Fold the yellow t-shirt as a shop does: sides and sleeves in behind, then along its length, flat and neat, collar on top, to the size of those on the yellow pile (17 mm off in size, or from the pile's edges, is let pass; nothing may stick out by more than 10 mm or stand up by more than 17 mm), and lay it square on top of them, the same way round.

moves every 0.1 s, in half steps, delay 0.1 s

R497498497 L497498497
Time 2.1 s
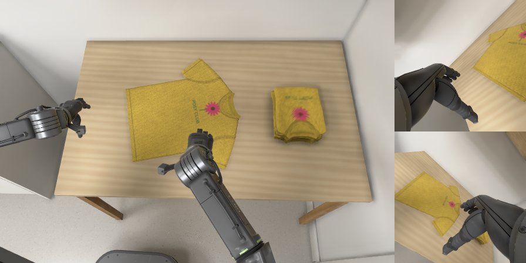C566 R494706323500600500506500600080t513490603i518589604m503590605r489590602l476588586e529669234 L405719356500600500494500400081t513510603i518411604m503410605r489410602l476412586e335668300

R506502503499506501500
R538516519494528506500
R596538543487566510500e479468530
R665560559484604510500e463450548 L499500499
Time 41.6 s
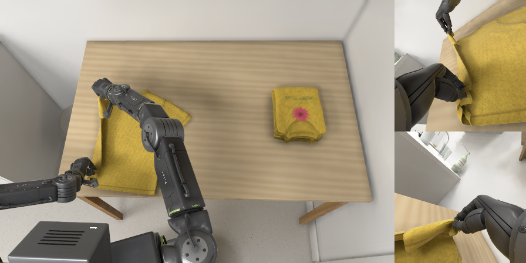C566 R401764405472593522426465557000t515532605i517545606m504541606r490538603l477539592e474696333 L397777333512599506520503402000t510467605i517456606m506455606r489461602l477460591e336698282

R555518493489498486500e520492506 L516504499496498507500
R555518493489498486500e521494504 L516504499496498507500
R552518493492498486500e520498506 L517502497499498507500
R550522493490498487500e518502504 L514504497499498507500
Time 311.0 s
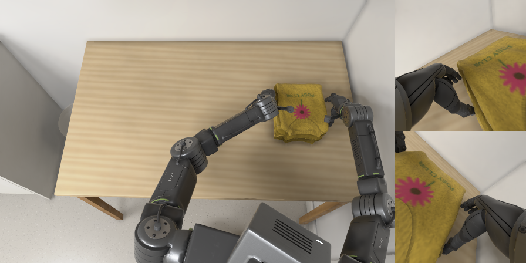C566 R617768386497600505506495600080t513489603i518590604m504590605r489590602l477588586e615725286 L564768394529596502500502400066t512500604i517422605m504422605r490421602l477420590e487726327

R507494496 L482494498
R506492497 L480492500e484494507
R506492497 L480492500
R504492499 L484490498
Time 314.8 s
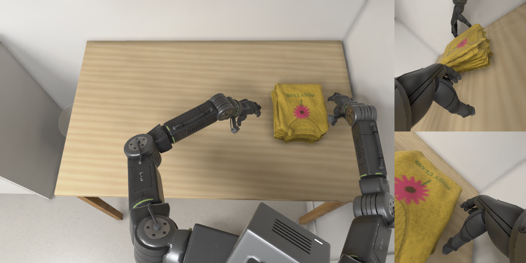C566 R618767386497600505506495600080t513489603i518590604m504590605r489590602l477588586e616724286 L540770379511599501410510457066t512500604i517422605m504422605r490421602l477420590e452723328

L490510476506530500500
L492510477504528501500
L493508479503526500500
L494506486503518500500
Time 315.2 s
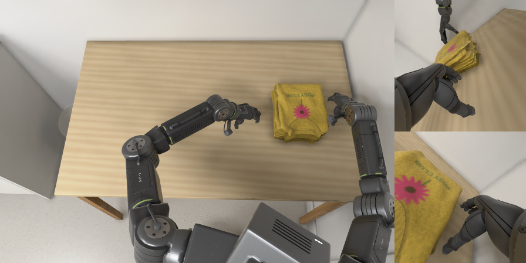C566 R618767386497600505506495600080t513489603i518590604m504590605r489590602l477588586e616724286 L539772376510599502404510474066t512500604i517422605m504422605r490421602l477420590e451723327

L497502491
hold
hold
hold
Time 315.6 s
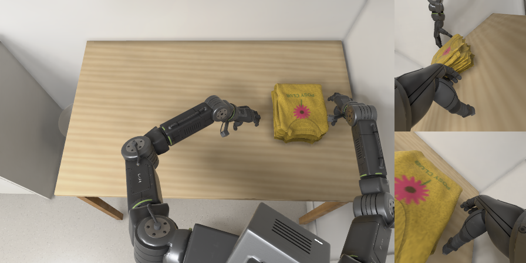C566 R618767386497600505506495600080t513489603i518590604m504590605r489590602l477588586e616724286 L538773374511599502403511480066t512500604i517422605m504422605r490421602l477420590e451724327

Li500497500m500489499r500492500l499492496
Li501486496m500486498r499486497l498495497
Li502486496m500486498r498486497l497496498
Li502486495m500486496r498486495l497496497
Li502487494m500486495r498487494l497493496
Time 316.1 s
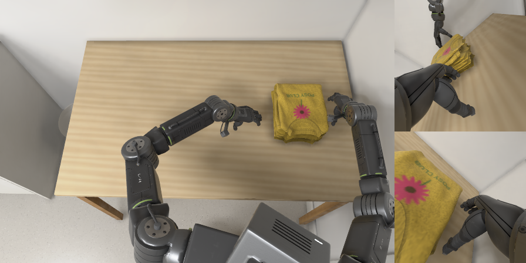C566 R618767386497600505506495600080t513489603i518590604m504590605r489590602l477588586e616724286 L538773374511599502403511480080t512500604i519408602m504406603r488407600l475415587e451724327

Li502487493m500486494r498487493l497493495
Li501488492m500487494r499487492l497493495
Li501488491m500491495r499490493l498495496
Li501489491m500493497r499492494l498494494
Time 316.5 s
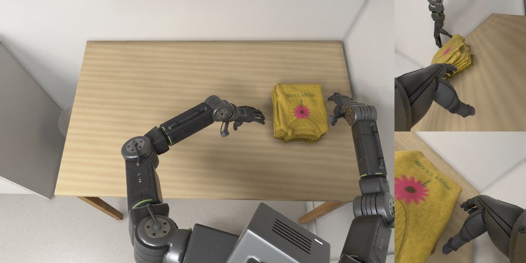C566 R618767386497600505506495600080t513489603i518590604m504590605r489590602l477588586e616724286 L538773374511599502403511480081t512500604i521392593m503389596r486389591l471406581e451724327

Li501491492m500495498r499495496l499495495
Lm500496498r500496497l498495494
Lm500496498r500497498l498495494
Lm500496498r500497498
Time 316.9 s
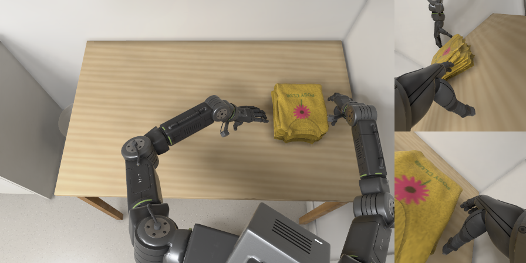C566 R618767386497600505506495600080t513489603i518590604m504590605r489590602l477588586e616724286 L538773374511599502403511480081t512501604i522382584m503382593r486382585l469399575e451724327

Lm500497498r500497498
Li499505505m500497498r501505505
Lm500497498
hold
